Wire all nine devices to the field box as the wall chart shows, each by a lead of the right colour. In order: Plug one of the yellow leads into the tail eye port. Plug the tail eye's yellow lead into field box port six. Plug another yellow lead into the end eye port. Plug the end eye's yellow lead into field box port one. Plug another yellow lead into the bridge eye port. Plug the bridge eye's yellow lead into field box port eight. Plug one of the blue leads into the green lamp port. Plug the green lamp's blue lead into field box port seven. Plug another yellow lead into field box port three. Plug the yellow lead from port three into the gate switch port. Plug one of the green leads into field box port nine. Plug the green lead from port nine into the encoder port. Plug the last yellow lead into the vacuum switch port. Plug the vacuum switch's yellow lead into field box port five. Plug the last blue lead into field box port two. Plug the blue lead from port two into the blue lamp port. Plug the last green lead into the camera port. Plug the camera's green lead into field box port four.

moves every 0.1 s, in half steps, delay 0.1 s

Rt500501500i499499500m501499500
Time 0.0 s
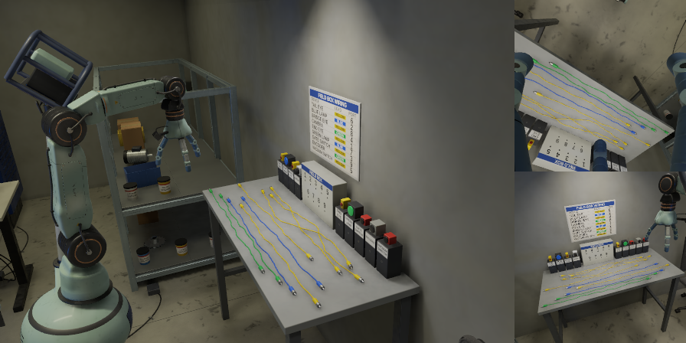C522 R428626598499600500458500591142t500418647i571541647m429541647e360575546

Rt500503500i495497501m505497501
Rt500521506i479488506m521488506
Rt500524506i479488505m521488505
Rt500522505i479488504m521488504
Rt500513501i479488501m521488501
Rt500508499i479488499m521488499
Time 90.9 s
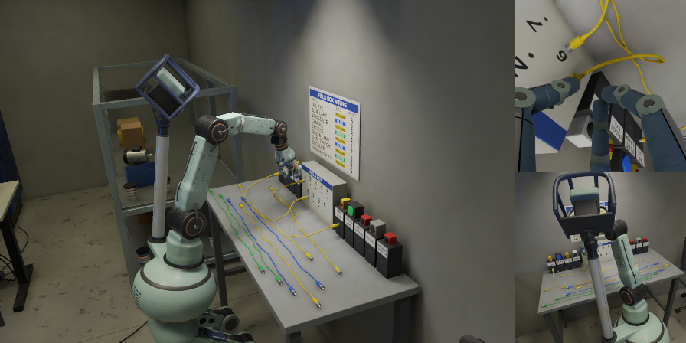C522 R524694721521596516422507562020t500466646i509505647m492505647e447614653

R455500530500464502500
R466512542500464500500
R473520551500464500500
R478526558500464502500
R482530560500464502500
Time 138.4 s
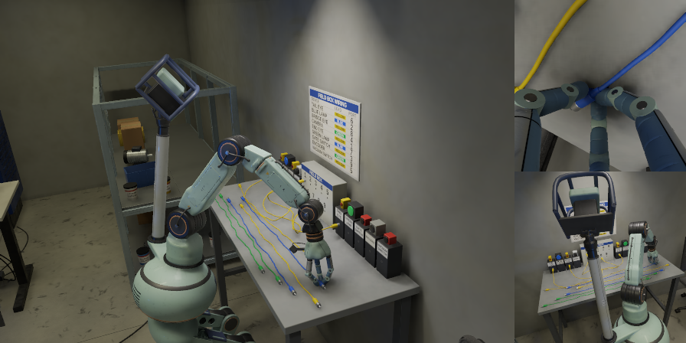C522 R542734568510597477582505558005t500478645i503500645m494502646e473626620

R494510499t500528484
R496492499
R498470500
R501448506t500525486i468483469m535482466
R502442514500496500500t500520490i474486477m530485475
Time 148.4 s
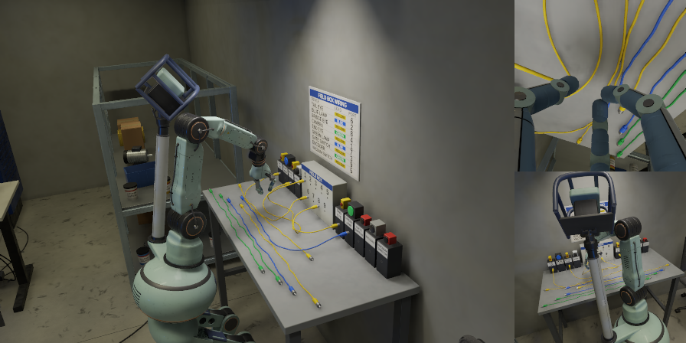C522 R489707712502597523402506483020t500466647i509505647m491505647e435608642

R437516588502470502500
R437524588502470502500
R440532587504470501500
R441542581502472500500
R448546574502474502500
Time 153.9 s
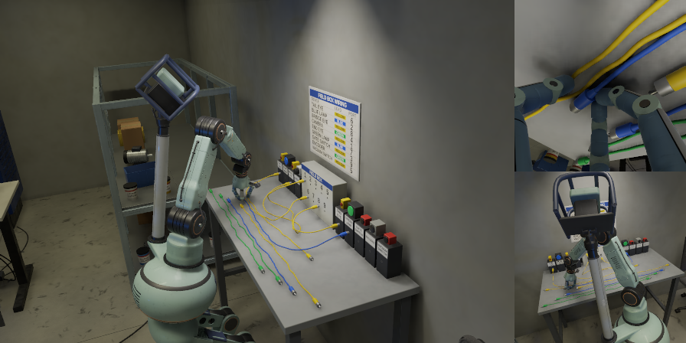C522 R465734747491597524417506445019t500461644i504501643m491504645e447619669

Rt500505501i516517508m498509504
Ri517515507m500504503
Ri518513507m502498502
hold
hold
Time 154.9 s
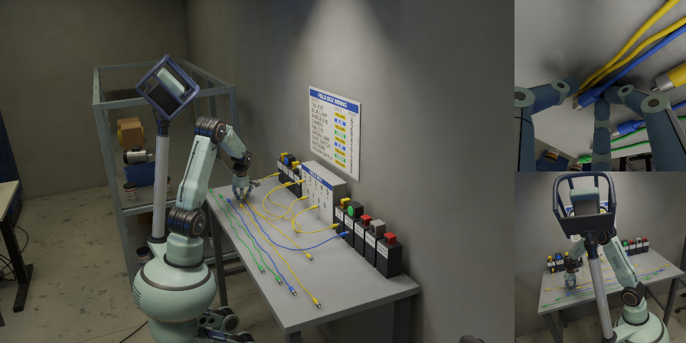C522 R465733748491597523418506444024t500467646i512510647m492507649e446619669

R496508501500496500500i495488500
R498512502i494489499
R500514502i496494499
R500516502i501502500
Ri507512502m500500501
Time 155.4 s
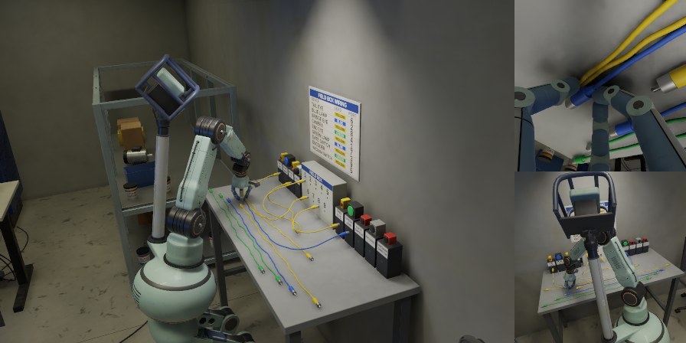C522 R464734748491597523419506442016t500467646i503496645m491505646e446619670

Ri503515501
R502514500i502517500m501499503
Ri505517501m502498502
Ri509514504m503497502
R500514502i513504506m502497501
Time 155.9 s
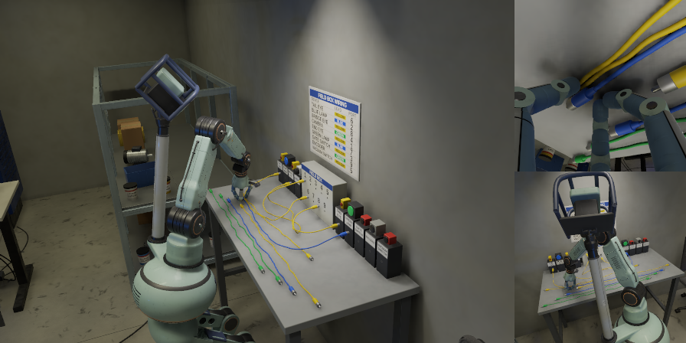C522 R464734748490597523419506441022t500467646i505514644m492505647e446619670

R499506504
R499498506498502500500i503486502m498501499
R499498506500504500500i499481500m495503499
R499502506500506498500i499481500m498502499
R499506504i499483498
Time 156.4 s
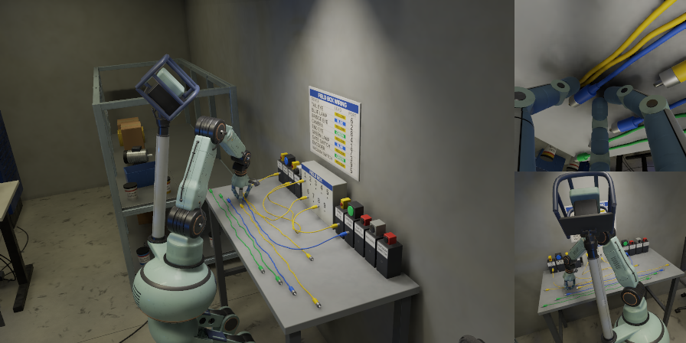C522 R464733749490597523418505443018t500467646i509501646m491505647e446619670

R500508502i500499500
R500512500i502512501
R500516500t500502500i501519501
Ri501519500
Rt500500501i502519500m501500501
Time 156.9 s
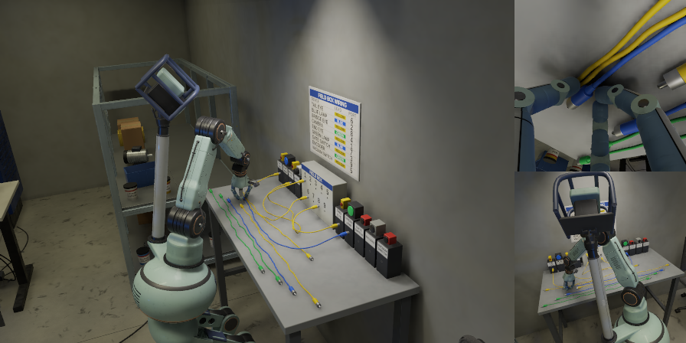C522 R464734749492597524417507444017t500467646i505505644m491505646e446619670

Ri507516503
Ri511507506m502499502
Ri511491505
Ri506485503m502498501
R500516500
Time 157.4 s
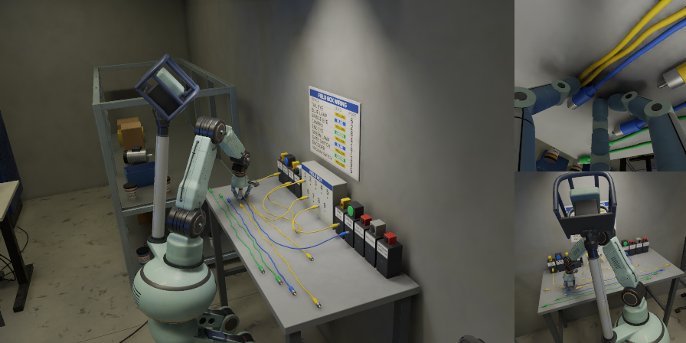C522 R464734749491597524417506444021t500467646i505513644m492504647e446619670

R502504502
R502488502498498500500i502501503m499502499
R502464502i502506503m498504498
R500446502500498500500i500504501m498502499
R500450502t500499500i499501499m499500500
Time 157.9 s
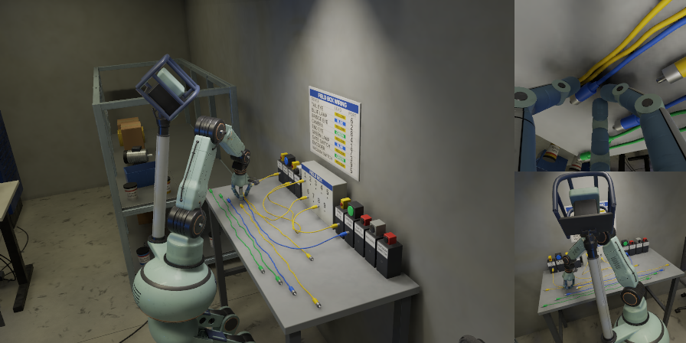C522 R464729749491597523418506443020t500467646i509506648m492506646e445617667

R500462502500498500500i499499499
R500480502
hold
hold
hold
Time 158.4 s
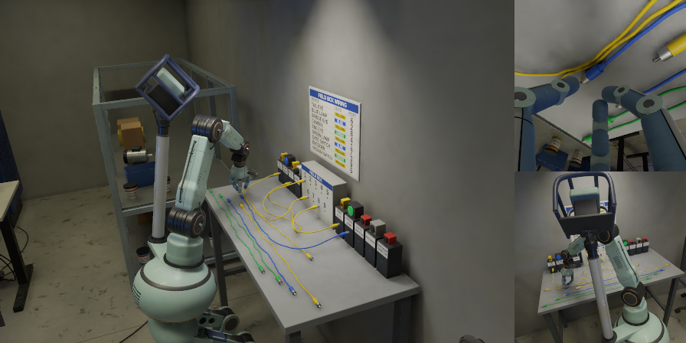C522 R464722750491597523418506442020t500466647i509506647m491505646e444616665

R502514500500502500500
R502530500500504500500
R500538502500504500500
R500536502500504500500
R500532500
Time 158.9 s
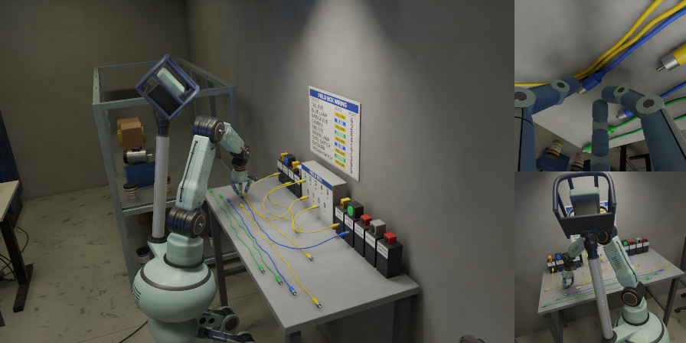C522 R464729750492597523417506445020t500466647i509506647m491505646e445618669

R500528498
R502518500
R506508503
R509504505
R511506506i500499500
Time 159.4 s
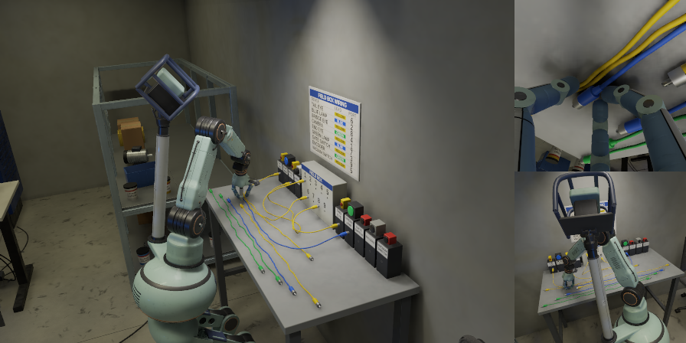C522 R465733750492597523417506445020t500466647i508506647m491505646e447620671

R506510503i501499500
R500514500i503498500
R496514499i507499502
R498514500i510501504
Ri512503506m501502501
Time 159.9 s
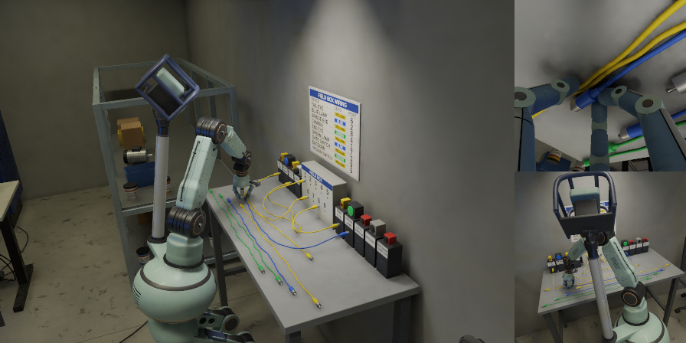C522 R466734751492597524417506445017t500466646i506503644m491504646e447620672

Ri513504506m501503502
Rt500501500i513505507m502504503
Rt500500501i514506507m502505503
R498512500i514507507m501506503
R498506500
R498498500
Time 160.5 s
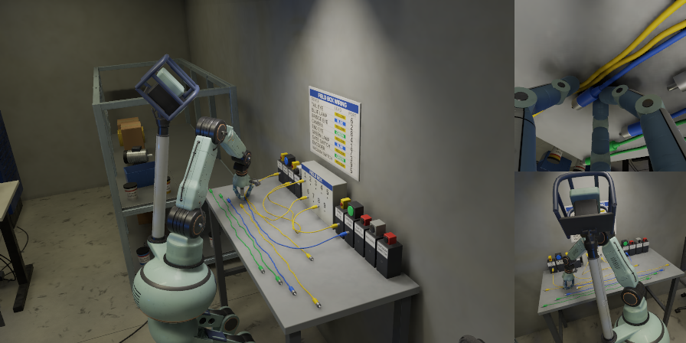C522 R466733751492597524417506445018t500466647i508504646m493506648e447620671

R496498499t500500499i501502501m497499498
R494500499i500502500m496497498
R496506501i497502499m498497498
R498510502i496501499
R500514500
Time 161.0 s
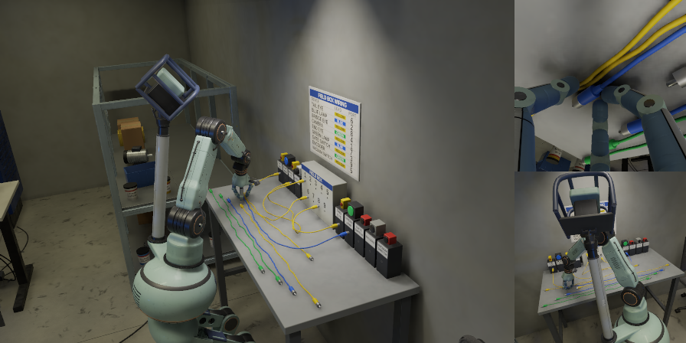C522 R465734751492597523417506445019t500466646i506505645m491505647e447620672

R500516500i500500501m501500500
Ri506501503
R500514502i510502505m503500500
Ri515504507m504500501
Ri517504507m505501501
Rt500505500i499499502m505498500
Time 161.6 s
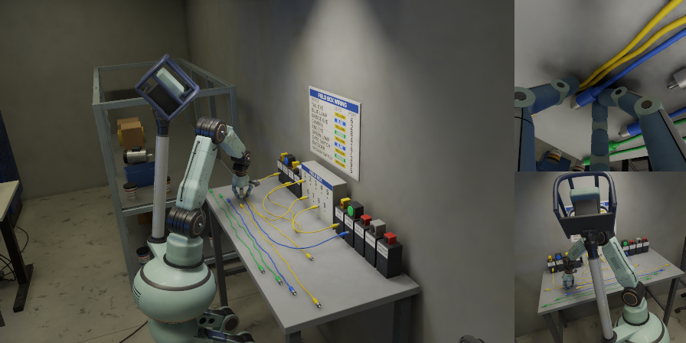C522 R465734751492597524417506445017t500466646i505504645m492505647e447620672

hold
Rt500505500i498498501m504498499
Rt500505500i498498501m506497499
Rt500505500i497498501m507497499
Rt500505500i501501501
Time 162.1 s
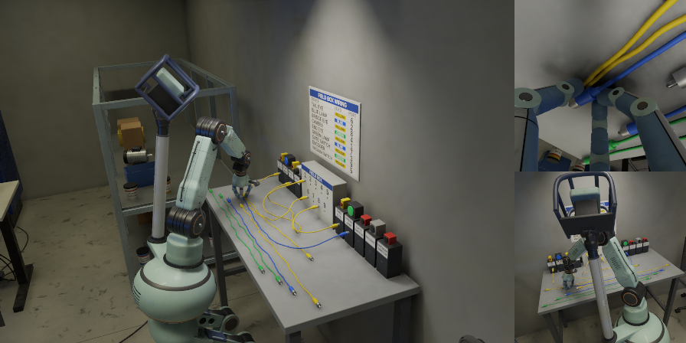C522 R465734751491597524417506445011t500472647i503502646m492504648e447620671

Rt500506499i502501500m508497498
Rt500506500
Rt500506499
Rt500507498i493496496m511494494
Rt500519491i477487484m526485481
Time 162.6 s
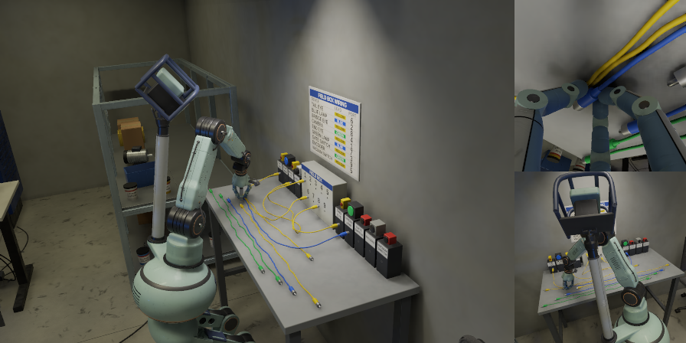C522 R465733751491597524417506445009t500477647i505503646m493504648e447620671

Rt500530483i466481469m537478465
Rt500532480i464480463m540478459
R500514498
R500496498i466481464
R502474498
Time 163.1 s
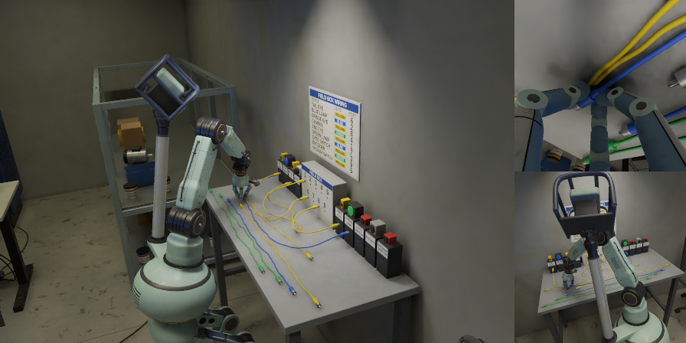C522 R465733751492597524417506445004t500479646i503501645m494502647e446620671

R505450497498500500500t500529483i467482467m538479462
R507438491t500523488i472485476m533482472
R517444480500512500500t500522489i474485478m532483474
R529454468500526500500
R536460458500534500500m532483473
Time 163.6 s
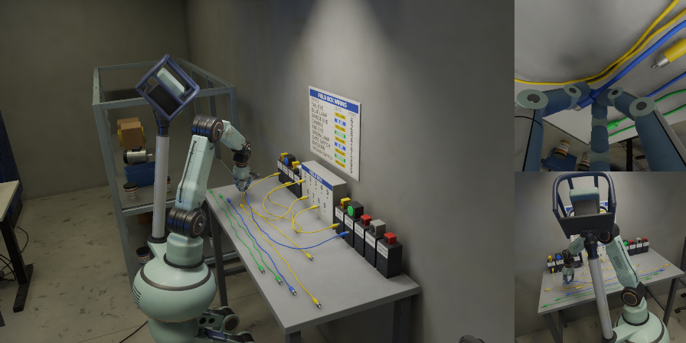C522 R469720747494597524412506453005t500479646i503501646m494503648e444615662

R541462451498538502500t500524488i472484475m533482471
R544464447498538502500t500526485i469483470m536480466
R545464450500538500500t500529483i466481466m538479461
R543464449500538500500t500530481i465481463m540478458
R544464447498536500500
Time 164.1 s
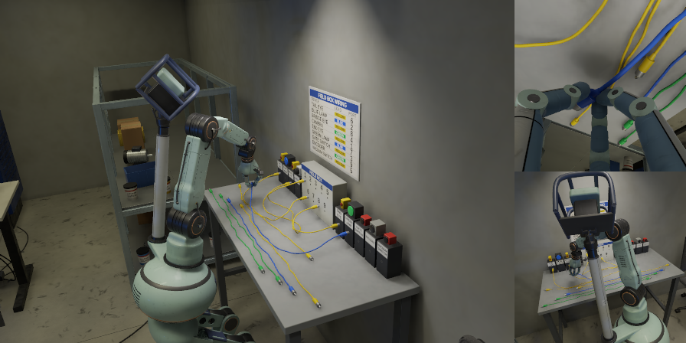C522 R480709733502597525401505487004t500479646i503501646m494502648e440611650

R545466450498536500500
R545468452498538500500t500530482
R545476452498536500500
R545482452498536498500
R547490452498538498500t500528483i467481466m538479461
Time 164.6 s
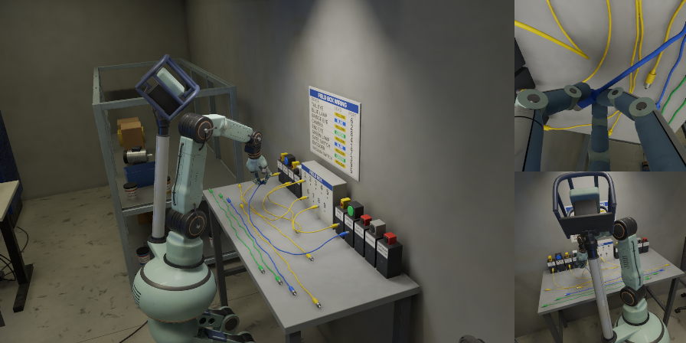C522 R493702720510597522403505522004t500480645i503502646m494503648e436609643

R549496454500538500500
R551506454500538500500t500526486i469482470m536480466
R550512456498538500500t500521489i474485477m531483473
R550520456498536500500t500523488i472484475m533482471
R552526459498536500500t500526486i469482470m536480466
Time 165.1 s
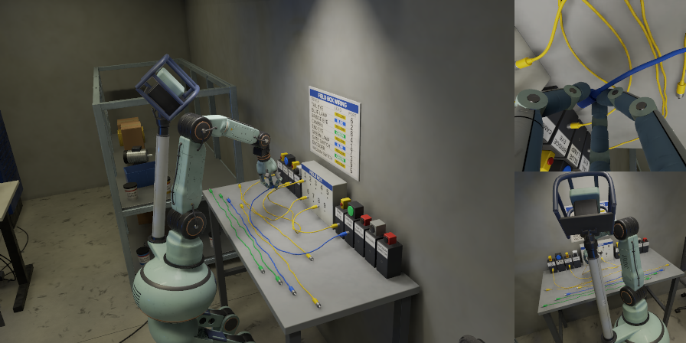C522 R507704707517597517416505555005t500479646i503502646m494503648e436609643

R552532459500538498500t500523488i472484475m533482471
R554536459500538498500t500526485i469483470m536480466
R554536463498536500500t500529483i466481466m538479461
R555538467498536500500t500530482i465480464m540478459
R561546482500526498500
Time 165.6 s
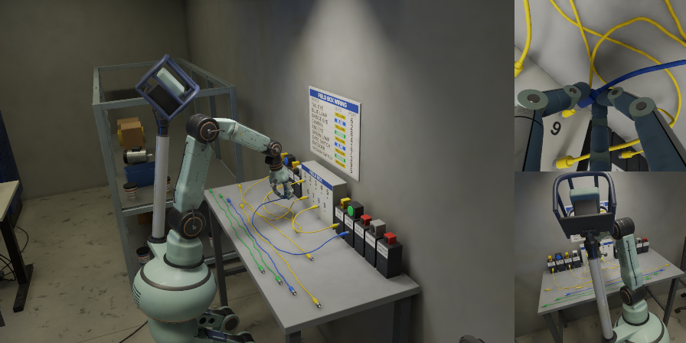C522 R522713696521597510440505580004t500479646i503501646m494503648e444611648

R565554497500514498500
R555550508
R543540512
R521520509
R508506503t500528483i467481466m538479461
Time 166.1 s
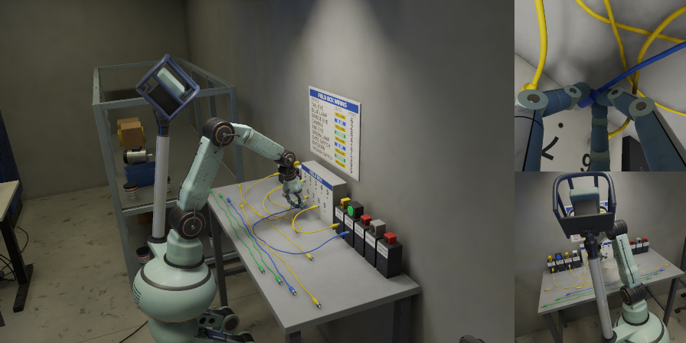C522 R534724697522597508445505584004t500479646i503501646m494503648e457618654

Rt500523488i472484475m533482471
Rt500521489i474485477m531483473
hold
R503490505500498498500t500522489
R511478508501494494500
R515480508
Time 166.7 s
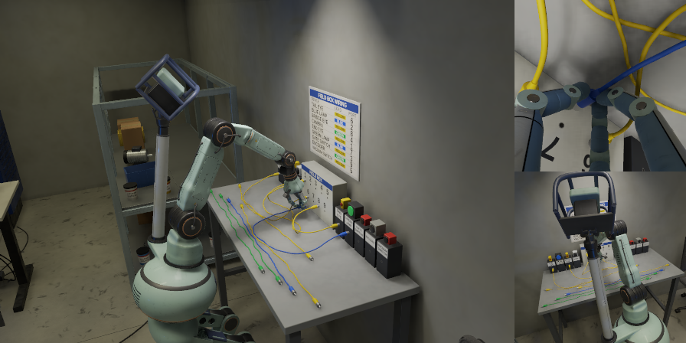C522 R535723698524597509444506583005t500479646i503501646m494503648e456617654

R517488508500498498500
R511496506
hold
hold
R504498501
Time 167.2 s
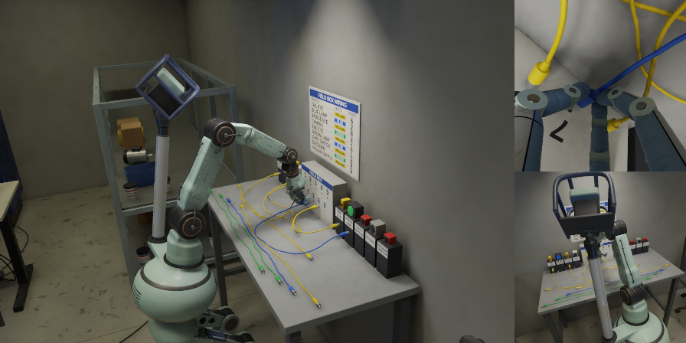C522 R538721699525596509443507582005t500479646i503501646m494503648e457618655

R508498503
R510500503
R512500504
R514500504
R514500504i473485477
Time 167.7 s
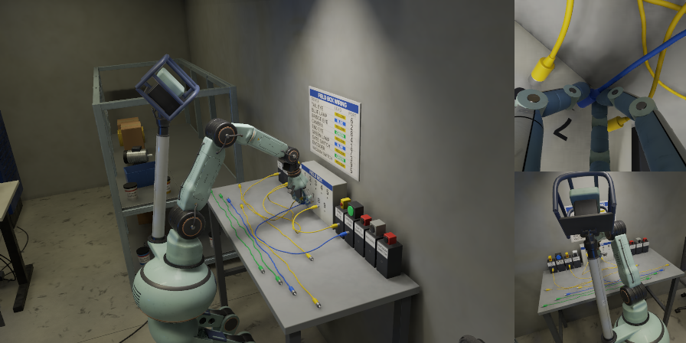C522 R540721700525596509443507582005t500479646i504501646m494503648e459619656

R517500506t500525486i470483472m534481468
R519500507t500528484i467482468m537479464
R517500506t500530482i464480463m539478459
hold
hold
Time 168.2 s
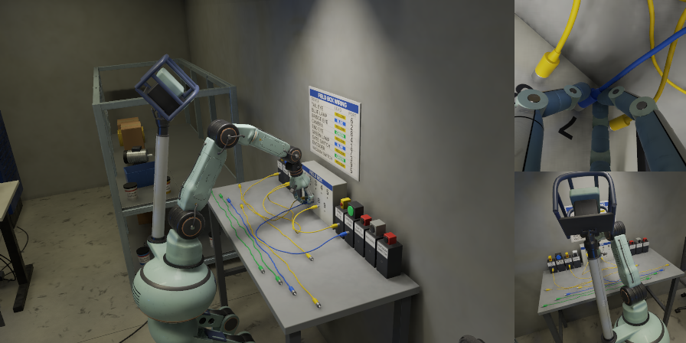C522 R542721701524597509443507582004t500480645i504502646m495503648e460620656

hold
R502498502
R496498499
hold
hold
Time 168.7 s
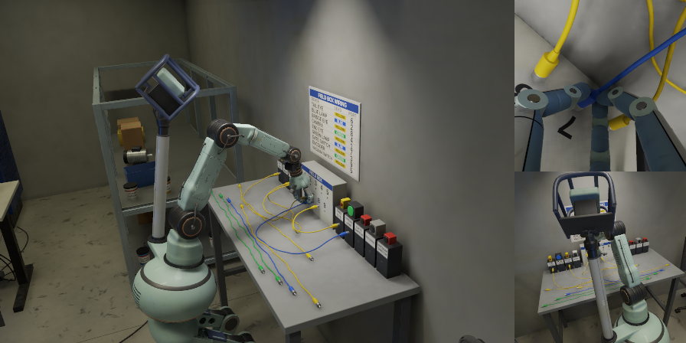C522 R542721701525596509443507582004t500480645i503501646m494503648e460620656

Rt500528484i467481467m537479463
Rt500523488i472484475m533482471
Rt500488500i505503501m500501498
Rt500485499m497502499
Rt500486497
R498500498t500489499
Rt500498502i501501500
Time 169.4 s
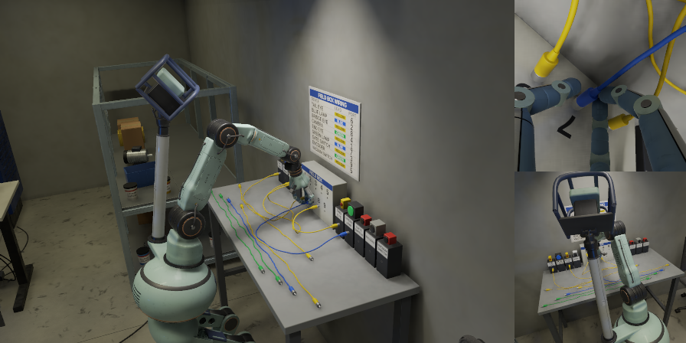C522 R542720701525596509443507582019t500465644i508504647m492504647e459619656

Rt500502503
hold
hold
hold
hold
R494480499
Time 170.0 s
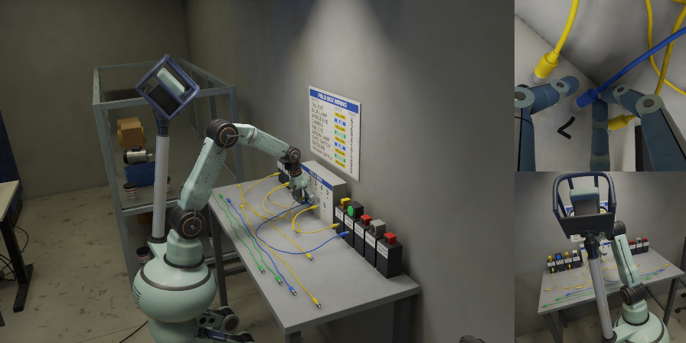C522 R541721700525596509443507582020t500466646i509504647m491505647e459619656

R486458498500498500500
R467444506500490500500
R449440515500480500500
R436436526500474500500
R429436533500470502500
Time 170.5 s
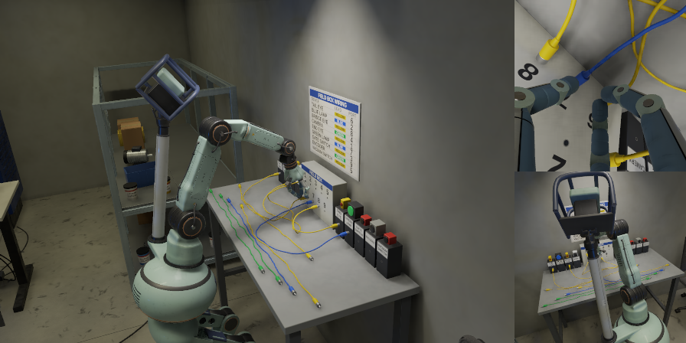C522 R533708703524596512435507576020t500466646i509504647m491505647e449613651

R425450548500466502500
R423468560498466502500
R426490573498466502500
R431506579500468502500
R432516584502468502500
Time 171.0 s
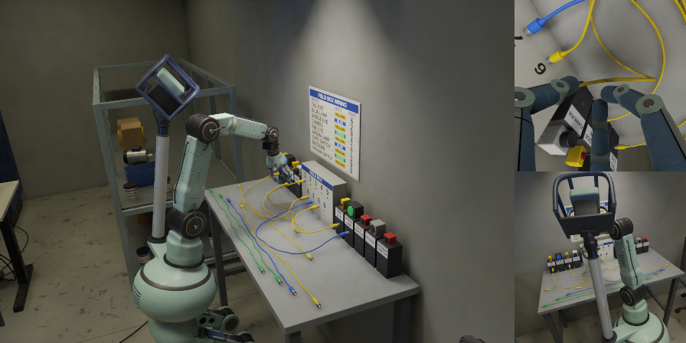C522 R513699718519597517415508552020t500466646i509505647m491505647e442611650

R436516582502470502500
R434518584500470502500
R434520584500468502500
R436518584502468502500
R436516582502470500500
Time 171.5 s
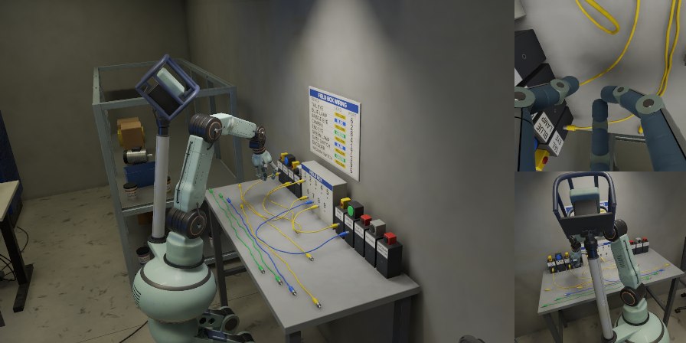C522 R495703741513597521404507526020t500466646i509505647m491505647e444614658

R434518584500470500500
R432518584500470502500
R434520584502470502500
R436522582502468502500
R437528580500468500500
